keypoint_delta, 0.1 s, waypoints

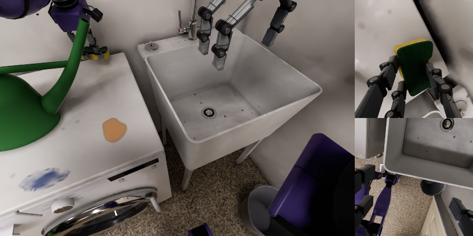R 127 171 292, 0 100 0, 92 0 40, 128. L -328 321 565, -5 97 22, -8 -22 97, 44. Camera 704, 0 81 59, 100 0 0

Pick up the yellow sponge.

R500500500 L524487491502505490493499497
